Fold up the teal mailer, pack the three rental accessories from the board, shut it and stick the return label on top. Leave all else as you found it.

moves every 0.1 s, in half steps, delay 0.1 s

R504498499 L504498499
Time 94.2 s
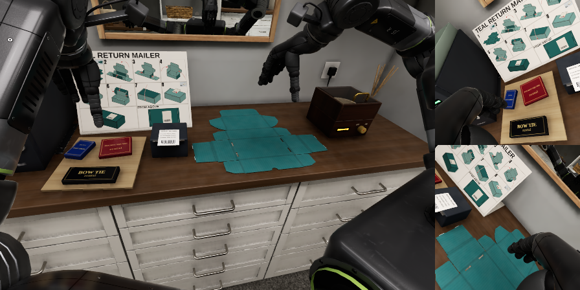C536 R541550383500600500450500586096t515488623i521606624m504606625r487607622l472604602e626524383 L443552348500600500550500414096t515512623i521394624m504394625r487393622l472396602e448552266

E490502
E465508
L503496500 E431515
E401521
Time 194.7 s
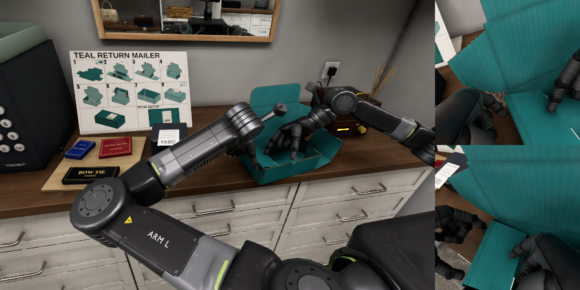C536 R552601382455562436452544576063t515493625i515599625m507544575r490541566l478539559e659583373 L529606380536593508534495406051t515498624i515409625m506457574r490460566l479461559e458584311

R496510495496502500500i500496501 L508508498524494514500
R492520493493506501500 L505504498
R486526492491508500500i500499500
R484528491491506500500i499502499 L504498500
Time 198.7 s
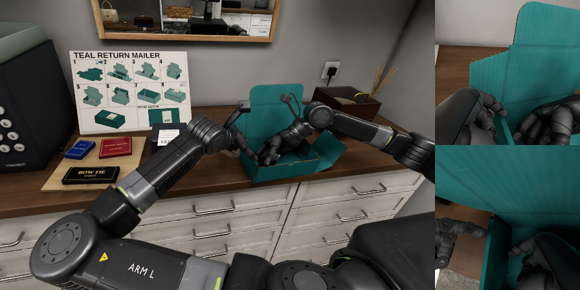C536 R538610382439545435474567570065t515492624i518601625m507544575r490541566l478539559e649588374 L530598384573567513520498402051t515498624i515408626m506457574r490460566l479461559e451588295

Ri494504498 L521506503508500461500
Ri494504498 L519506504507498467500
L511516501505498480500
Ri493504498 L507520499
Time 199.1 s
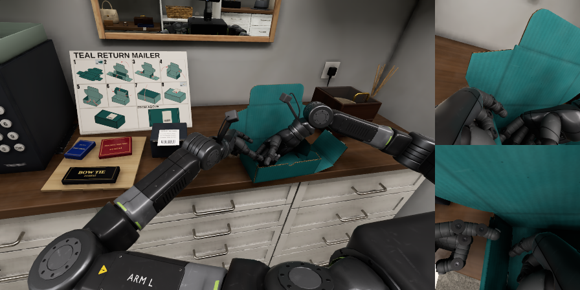C536 R538610381439545435474567570065t515492624i517601625m507544575r490541566l478539559e649588374 L534599385587547517520498402051t515498624i515408626m506457574r490460566l478461560e451593291

L504526498
L504526497
L503526499
Ri494504498 L503526499
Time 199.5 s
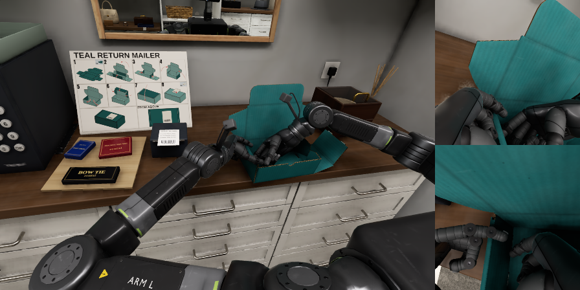C536 R538609381439545435474566570065t515492624i516601625m507544575r490541566l478539559e649588374 L534603385588545517520499402051t518499624i516408626m506457574r490460566l478461560e452596290

L503524499t495499500
Ri494502498 L503520499497500501500t492499500
Ri494501499 Lt490499500i497500499
Ri494499499 Lt489499500
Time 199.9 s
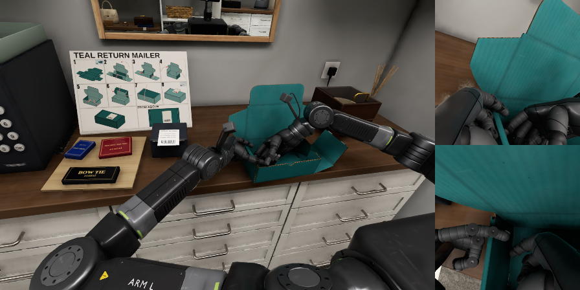C536 R538609381439545435474566570065t515492624i515601624m507544575r490541566l478539559e649588374 L534604385588545517520499402051t522499624i518408626m506457574r490460566l478461560e452596289

Ri494498500 Lt487499500i496500499
Ri495498500 L503522499t486499500
Ri496499500 L503530499t485498500
Ri497499500 L503532499t484498499i495499499
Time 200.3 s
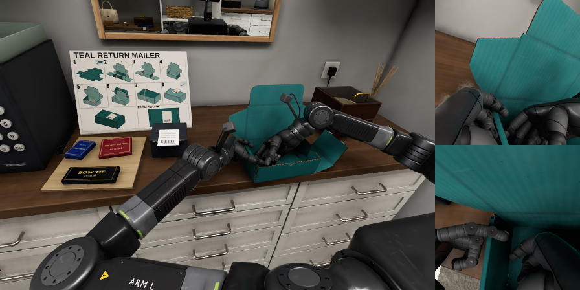C536 R538610381439545435474567570063t515492624i513597626m507544575r490541566l478539559e649588374 L534604385588544517519499402051t521499625i517409625m506457574r490460566l478461560e452596289

Ri497499500 Lt483497499
Ri498500500 Lt481498498i494499499
Ri499501500 Lt480498498
Lt479498498i493499500
R500502500 Lt478498498
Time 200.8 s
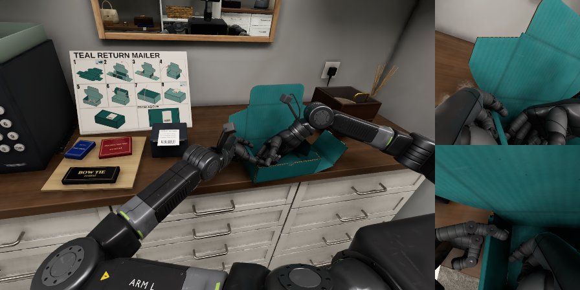C536 R538610381440545434475567570061t515492624i513594627m507544575r490541566l478539559e649588374 L534604385588544517519500402051t521498624i516408625m506457574r490460566l478461560e452596289

R498498499498496499500i500503499 Lt478498498
R497492498498494499500i500504499 Lt477498497i494501499
R495488497498492499500i500505499 Lt477497497
R495486497498494499500i501504499 Lt477497497i495502499
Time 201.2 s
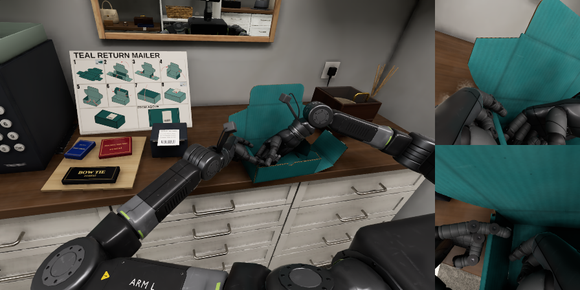C536 R538609380441545433473568569063t515492624i513597626m507544575r490541566l478539559e648588374 L535604385588544517520499402052t519498624i515407625m506457574r490460566l478461560e452596290

R492492498i502503500 Lt476497497
R489498499500498500500i502502500
R489504499i503501500 L498538499t476497497
R491506500i504502500 L498542499t475497496i496501500
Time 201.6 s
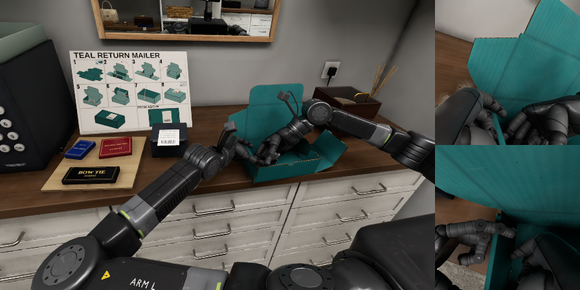C536 R537608380443545431472568568064t515492624i512599625m507544575r490541566l478539559e646587374 L535604385588544517520499402051t517498624i514408625m506457574r490460566l478461560e452596290

R493508501 L498544499
R493510501i505504500 L498546499
Li497502500
R491506500i506504499
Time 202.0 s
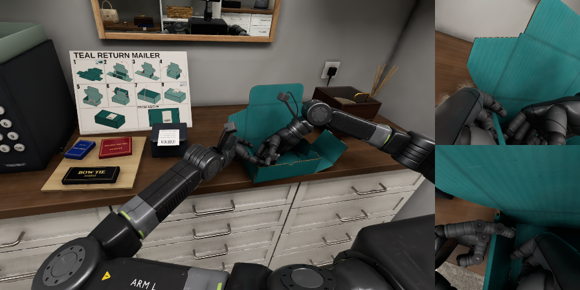C536 R538609380443546432473568568064t515492624i513599625m507544575r490541566l478539559e646587374 L535604385588544518520499402051t518498624i514407625m506457574r490460566l478461560e452596290

hold
Ri505504499
Ri505504500
Li497503500
Ri506505499
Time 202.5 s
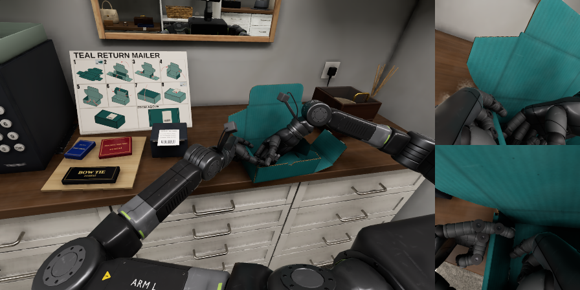C536 R538609380443546432473568568064t515492624i514600625m507544575r490541566l478539559e646587374 L535604385588544517520499402051t518498624i515407625m506457574r490460566l478461560e452597290

Ri506505499 Lt474498497
Lt473498497
R496496500504498505500i506505499 L495526497499498502500
R503488499514498508500 L491504495499494502500
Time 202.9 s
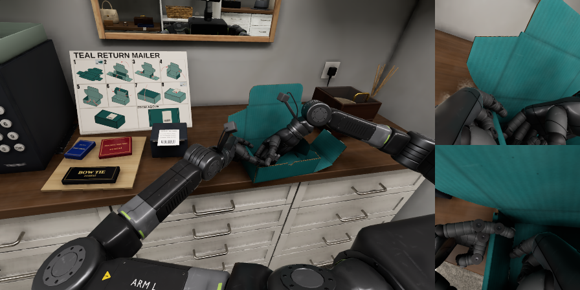C536 R538609380443546432473568568064t515492624i515600625m507544575r490541566l478539559e646587374 L535604385588544517520499402051t519499625i515408626m506457574r490460566l478461560e452597290

R512480500521500512500i505504499 L490480494499492502500
R519476499524500514500t500501500i501498501 L490460494501490503500t477497496e492478493
R537468503526496508500t500503501i496492502m500500499 L498458495500498509500t484497496i502499500
R558454507528490500500t500501500i495494501e547466494 L509464492492508518500t498501499i503497500
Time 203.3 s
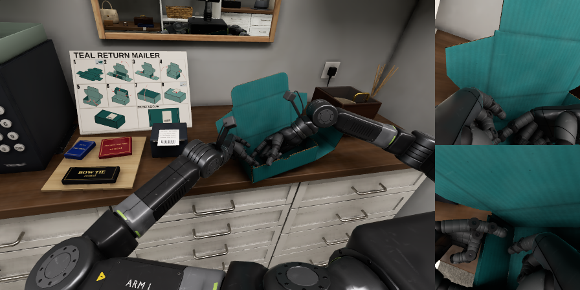C536 R539607380440550437470558576066t515493624i520605624m507544575r490541566l478539559e651587374 L532601385586546521525496403049t496497622i512410625m506457574r490460566l478461560e451594289

R573448514529486493500t500501500e551456492 L518478492485518526500t514503503
R578452517530484492500t500509502i499492502m500500499r500500499l501500499e553458488 L520484493483520530500t518503503i501497500
R583462519529486489500t500502500i500497500m500500501r500500501l501500500 L520488493483520530500t515502502
R587466521530490487500t500502499i500497499 L518488492483518530500t510503501i500498500
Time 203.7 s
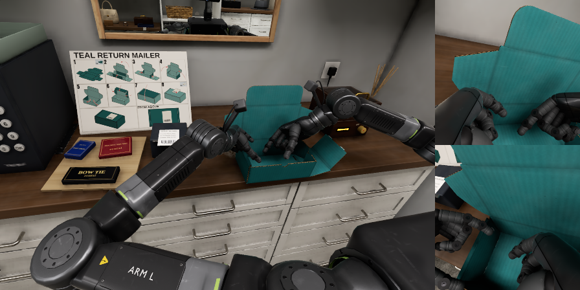C536 R551598383446563444464543583059t515496625i515597626m507544574r490541565l479539559e661580372 L534596383580559510518492402052t504499624i515407625m506457574r490460566l478461560e452589295

R587470521528490486500i500501498l500500501 L520486493482520529500t506502501
R587472521530490487500t500501499i500498498 L520486493482520529500t504502500
R580482522529492484500t500504500 L525490493482520529500i500499500
R571492524530496483500t500505499i500495497 L527492492483520530500t500502500i500498500
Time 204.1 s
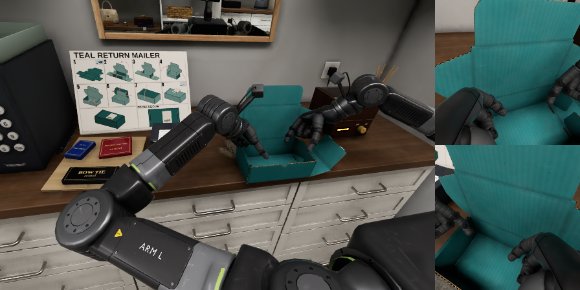C536 R570592388457579457461527588054t515499624i515593625m507544575r490541566l479539560e674574367 L537594381565575490506481402056t515501624i515405625m506457574r490460566l478461560e457583310

R561504525529498482500t500505498i500495494 L535496490483522530500t500503500i500497500
R555512529529500482500t500505495i500495494 L542502491483524527500t500501500i500499500
R552516529530502480500t500505493i500496493 L558516491483526522500t500504500i500496500
R547518531530502480500i500496494e524492486 L570534489484526521500t500501500i500499500
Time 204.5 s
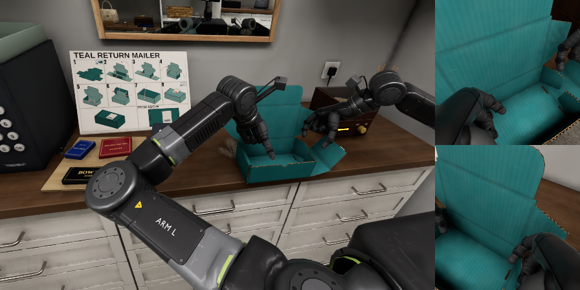C536 R582593393467590471463516591044t516505622i515586620m507544575r490541566l479539560e679572364 L543594379549583474497472404059t515504624i515402625m506457574r490460566l478461560e463579319

R537528537529502482500t500505491i500496493e515494490 L562562491489520515500t500503500i500498500
R523538545529502482500t500506498i500495500m500500499r500500499l500500499 L538586494493512508500
R509532537521502487500t499501498i499500499l500499500 L514574496
R499518518511502492500t500502499i500498499l501500500 L500540496
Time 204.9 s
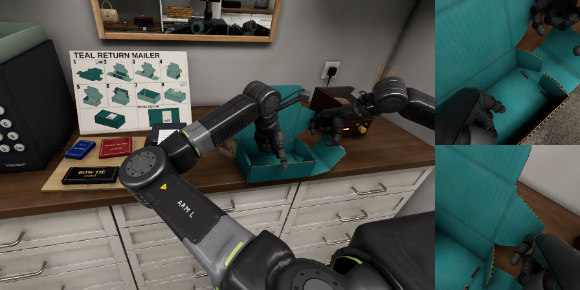C536 R590599402478597490465502594035t516512613i516580613m507544574r490541566l479539560e683572362 L554605377536585461488463408064t515507624i514399625m506457574r490460566l478461560e472580329

Rt500507498i501493497m500500498r500500498l500500498
Rt501513498i502488497m500500497r500500497l501500497
Rt500498498i500504500m500500501r500500501l500500501
R501498498l500500502
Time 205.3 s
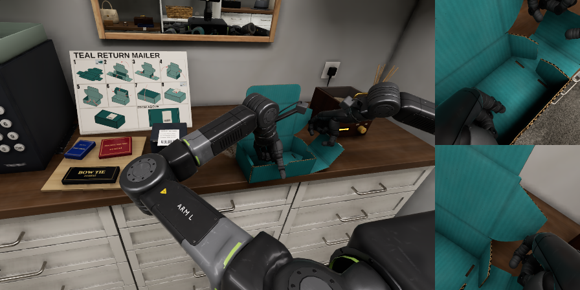C536 R590601405481598495466499594021t516521612i517571611m507544572r490540564l479539557e682572363 L554610377536585461487463408065t515507624i514399625m506457574r490460566l478461560e471583328

hold
L497498498
hold
hold
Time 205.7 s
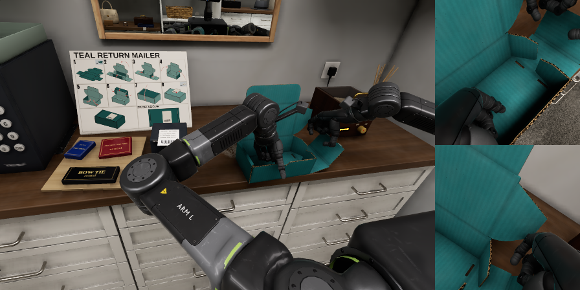C536 R590601405481598495466499594034t515513611i516581612m507544574r490540566l478539560e682572363 L554610377536585461487463408065t515507624i514399625m506457574r490460566l478461560e471583328

hold
R494510494 L493504496
R491520492500502500500 L487510495
R486528492 L483516493
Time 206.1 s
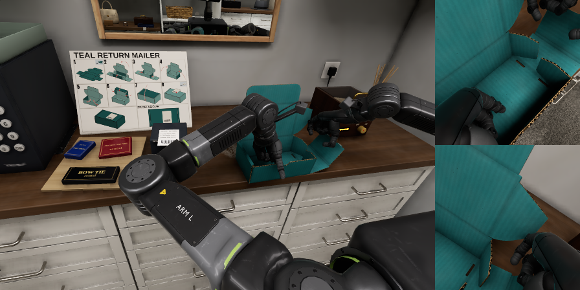C536 R590603404481598495466499594035t515512611i516581612m507544574r490540566l478539560e682573363 L553611377536585461487463408065t515507624i514399625m506457574r490460566l478461560e471583328

R484524491498502499500 L485516494498498499500
R484526491 L485516494
R485524489498502499500t500501500i500499500 L485516494
R480514482494502499500t500500499i500499499 L487516495i498499500
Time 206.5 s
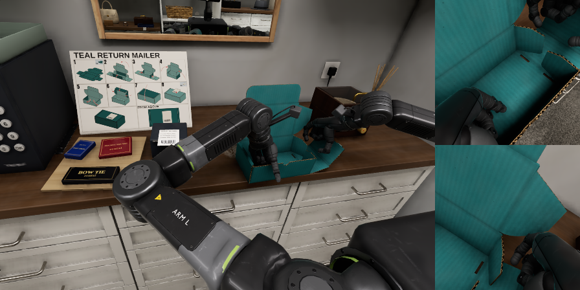C536 R587608403482598494467500595035t515512611i516581612m507544574r490540566l478539560e680575364 L550613376537584461488463408064t515507624i517399626m506457574r490460566l478461560e469585325

R472500473488504498500 L491514495497498501500i497499499
R467492470482506499500 Li497499499
R460492473481508501500t500499501i500501501 Li494498499
R458492481486510508500i500501502
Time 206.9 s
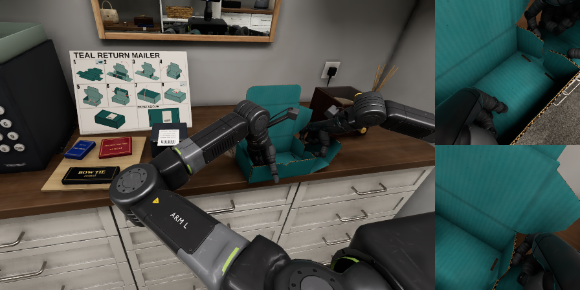C536 R582609398482597486471508595034t516513610i515581611m507544574r490540566l478539560e675575366 L549614376538585463487465407064t515507624i519401626m506457574r490460566l478461560e468586324

R455492486494512515500t500498504i500503505 Li493497498
R456494493502514522500t500496506i500504506 Li494497498
R457496499510514524500t500498504e491512504 Li494497498
R461498503518512526500t501494508i501507509 Li495495497
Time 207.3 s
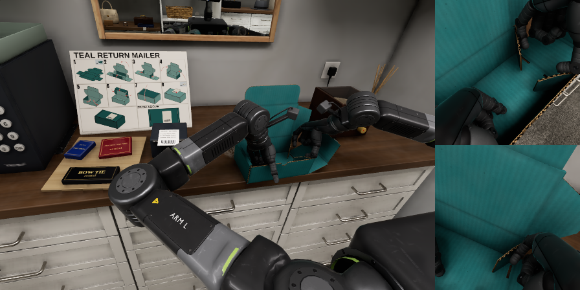C536 R573608396471594484478509597039t513510615i514585617m507544574r490540566l478539560e670576369 L549613376538585463488465407063t515507624i516402626m506457574r490460566l478461560e467586323

R472492505523510524500t502494507
R495458502515506518500t502496505 Li495494497
R521422496502500508500t502500501i502502502 Li495494496
R553408500486494504500t501501502i501502502 Li495492496
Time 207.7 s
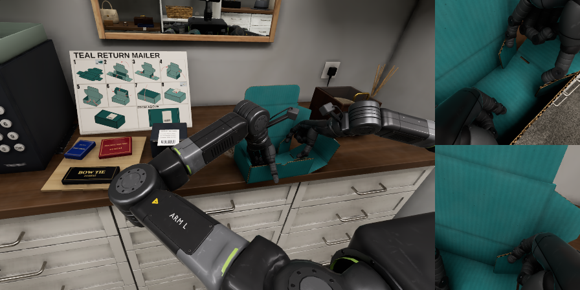C536 R569603397457590496483496598047t515505622i515590625m507544574r490540566l478539560e671579369 L549613376538585463488465407063t515507624i515402626m506457574r490460566l478461560e467586324

R577420509475490504500t500499502i500501501 Li495491495
R595436519467486506500t500497502i499499500 L498512496i495490495
R602450523466486508500t499497501i499499499e561488461 Li495489494
R608474529468490512500e564502456 Li495489494
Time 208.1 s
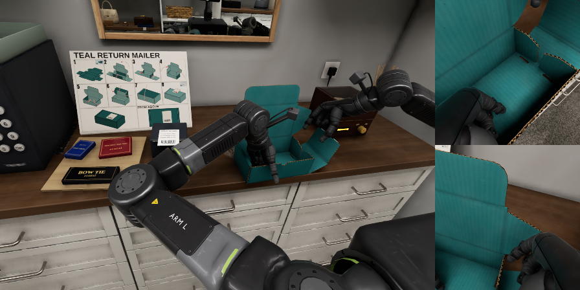C536 R584588399455587478476512596049t516503624i515591626m507544574r490540566l478539560e681573363 L549613376538585463487465407064t515507624i515400625m506457574r490460566l478461560e467586324

R609498531471496516500 Li495488494
R602530530471500518500 Li495487493
R585554528475500520500 Li495487493
R551586520479500520500 Li495487493
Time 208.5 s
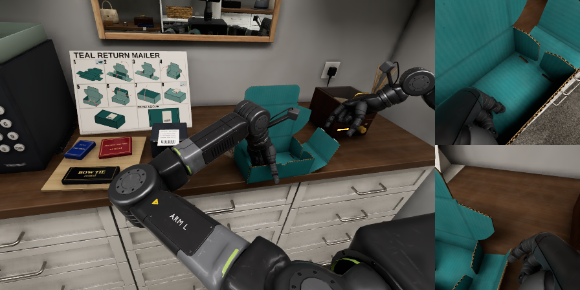C536 R605589403447575461471528592050t515502625i515591626m507544574r490540566l478539560e693576355 L549613376538585463487465407065t515507624i514399625m506457574r490460566l478461560e467586324

R519598511485498519500 Li496488493
R501574503490498510500 Li497490494
R497530501495500504500 Li497491495
hold
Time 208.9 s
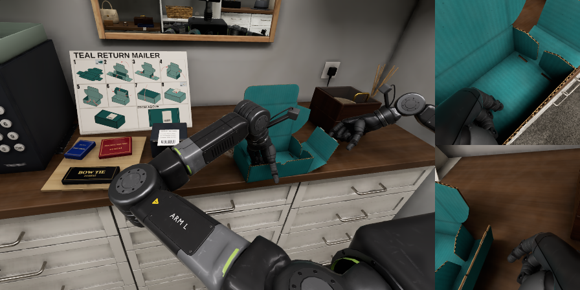C536 R609604405440565453467533588050t515502625i515591626m507544574r490540566l478539560e697584349 L549613376538585463488466407068t515507624i513393623m506457574r490460566l478461560e467586323

Li498493496
Li498493496
Li498494496
Li498494496
R496500500 Li498494496
Li498495496
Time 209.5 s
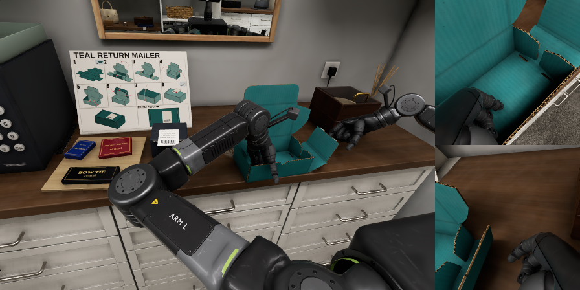C536 R609604405440565454467533589050t515502625i515591626m507544574r490540566l478539560e697584349 L549613376538585464488466407067t515507624i514393623m506457574r490460566l478461560e467586323

Li498495497
Li498495497
Li499495497
Li499495497
R487500499 L497514498i499495497
R465506496500502500500 L496514500
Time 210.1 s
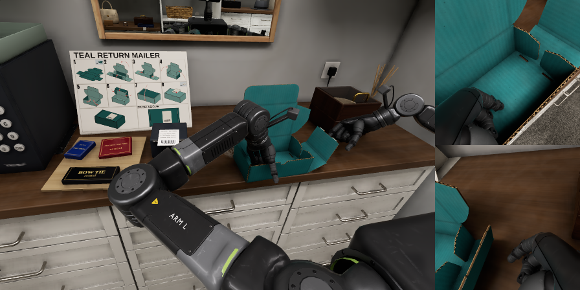C536 R609604405440565454467533589050t515502625i515591626m507544574r490540566l478539560e697584349 L549613376538585464488466407067t515507624i515394623m506457574r490460566l478461560e467586323

R448510494498504499500e483498518 L493514501i498495497
R440510492498506499500 L493516501e500498500
R445502496490504497500 L493516501i497494496
R449494497475500495500 Li496494496
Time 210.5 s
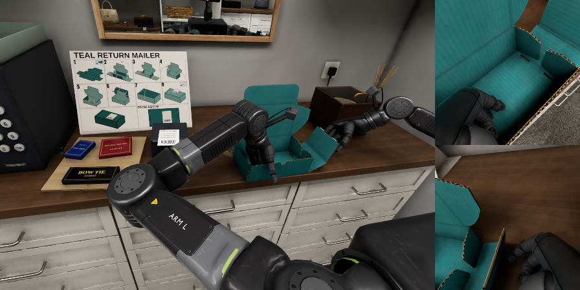C536 R599606404439565454470534589050t515502625i515591626m507544574r490540566l478539560e694584352 L548614377538585464488466407066t515507624i517396624m506457574r490460566l478461560e467586323

R454484500465502492500 Li495493496
R453480499464510491500 Li495493496
R453480494472520489500 Li494492495
R453482490480526486500t500507500i500493500m500500499r500500499l501500499 Li494492495
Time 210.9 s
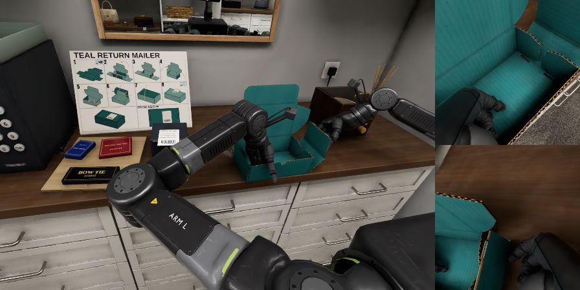C536 R590603403440556444475554580050t515502625i515591626m507544574r490540566l478539560e685583360 L548614377538585464487466407066t515507624i517397625m506457574r490460566l478461560e467585323

R452484487488530484500t501514500i501487500m500500497r500500497l501500497 Li493491495
R452486484496532482500t501516500i501485500 Li493491494
R454488483506534481500t500494500i500506500m500500501r500500501l500500501 Li493491494
R455490482513534477500i500513499l500500502 Li493491494
